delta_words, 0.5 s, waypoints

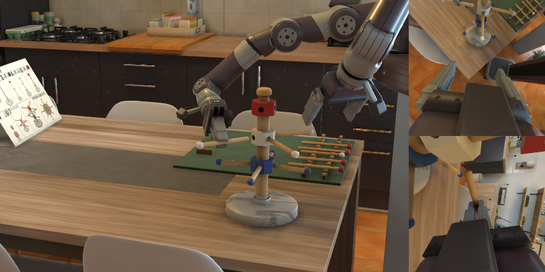R 42 481 1561, 17 41 -90, 16 -91 -39, 11. L 269 346 1310, -22 79 58, 94 0 35, 94. Base. Camera 1445, 0 29 96, 100 1 0

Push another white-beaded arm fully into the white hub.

R right 3 near 3 ccw 2 tipleft 1 close 11 L right 0 B500500500
